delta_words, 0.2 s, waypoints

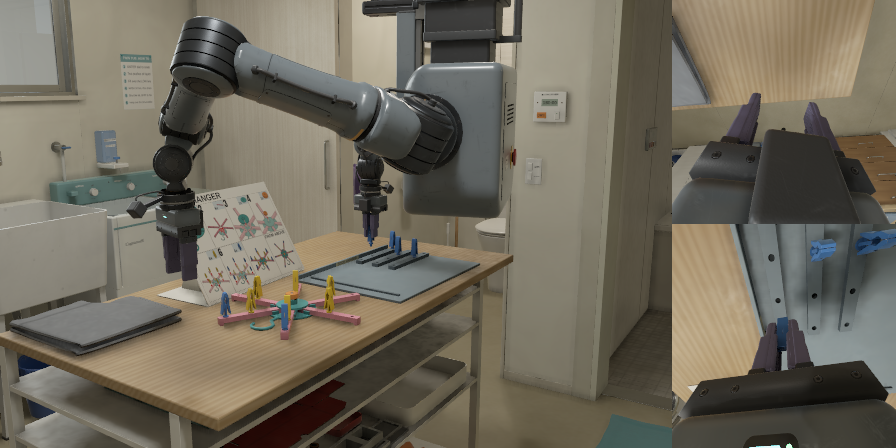R 104 444 2061, 0 100 0, 83 0 -56, 14. L -302 335 1242, 1 100 0, 62 0 -78, 59. Base. Camera 542, 0 20 98, 100 1 0

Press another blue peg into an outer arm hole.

R left 10 up 16 near 46 ccw 7 close 14 L right 0 tipaway 0 B500500500
